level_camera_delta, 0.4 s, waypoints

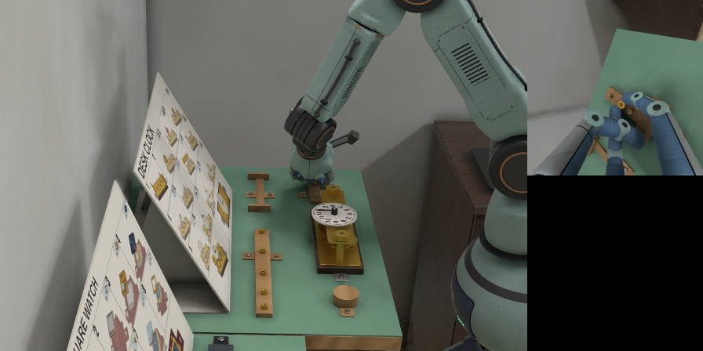R 137 858 1655, 10 74 66, -12 67 -73, 23, tips 0 28 103, 18 10 150, -7 4 147. Base. Camera 1687, 2 46 89, 100 -4 0

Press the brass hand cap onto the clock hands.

R500492501500500500498t500500499i496501499m500500500 B500500500
